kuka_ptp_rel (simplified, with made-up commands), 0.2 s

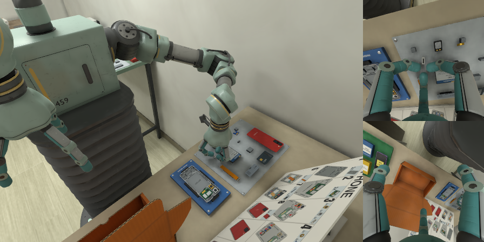R joints 151 27 -126 131 -66 71 145, 312 -120 299, 0 0 -100, 0 100 0, 142, tips 0 -82 147, 71 41 147, -71 41 147. L joints 50 58 -61 119 -149 116 124, 404 302 17, 0 0 -100, -31 95 0, 14, tips 0 15 132, 13 -7 133, -13 -7 132. Torso joints 399. Base. Camera 684 -86 608, -57 48 -66, 67 75 -4

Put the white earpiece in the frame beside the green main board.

L: PTP_REL {A1 -1.05, A2 -0.17, A3 -0.12, A4 -0.55, A5 -0.34, A6 -1.21, A7 -0.02}
L: GRIP(14.0)
